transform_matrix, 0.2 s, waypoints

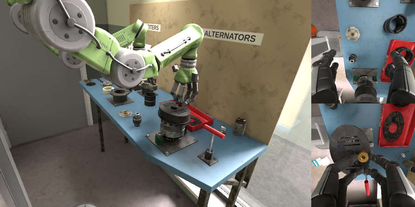R 559 -118 190, 0 0 -100, 100 -5 0, 20, tips 18 -17 147, 18 19 147, -18 7 143, -18 -5 143. L 507 160 195, 0 0 -100, 100 0 0, 126, tips 19 74 147, 18 -73 147, -18 -73 147, -18 74 147. Base. Camera 64 -592 500, 54 73 -43, 82 -58 4
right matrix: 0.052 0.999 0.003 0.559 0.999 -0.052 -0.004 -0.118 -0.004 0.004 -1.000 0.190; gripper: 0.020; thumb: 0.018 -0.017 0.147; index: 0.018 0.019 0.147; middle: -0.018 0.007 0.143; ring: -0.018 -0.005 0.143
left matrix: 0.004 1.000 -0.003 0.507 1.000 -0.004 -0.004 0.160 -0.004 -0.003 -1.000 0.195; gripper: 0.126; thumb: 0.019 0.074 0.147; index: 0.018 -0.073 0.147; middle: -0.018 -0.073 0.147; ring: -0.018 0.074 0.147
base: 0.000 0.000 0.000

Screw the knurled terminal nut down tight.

right matrix: 0.438 0.899 0.002 0.553 0.899 -0.438 0.003 -0.115 0.004 0.000 -1.000 0.191; gripper: 0.004; thumb: 0.019 -0.005 0.142; index: 0.019 0.001 0.140; middle: -0.018 0.001 0.141; ring: -0.018 0.000 0.141
left matrix: 0.004 1.000 -0.003 0.507 1.000 -0.004 -0.003 0.161 -0.003 -0.003 -1.000 0.195; ring: -0.018 0.075 0.147
